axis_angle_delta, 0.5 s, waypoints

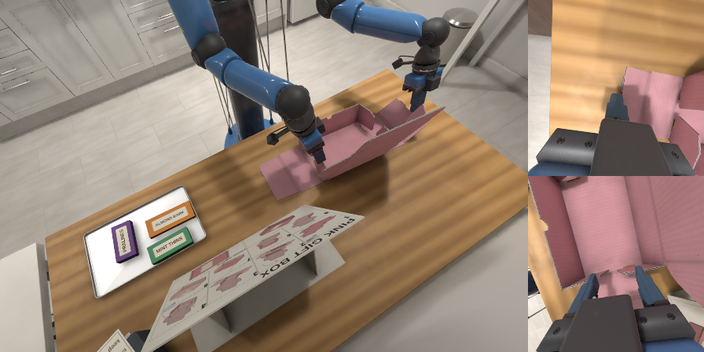R 501 -43 89, 8 33 -94, 99 -13 4, 65. L 528 344 67, 34 -2 -94, -7 -100 -1, 0. Base. Camera 811 -344 692, -45 19 -87, 49 87 -6

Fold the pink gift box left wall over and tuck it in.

right position: -0.2 -0.1 -0.9; rotation: -0.48 0.87 0.12 1.0; gripper: 6.7
left position: 0.3 2.4 -3.8; rotation: -0.96 0.27 -0.10 0.6
base: 0.0 0.0 0.0
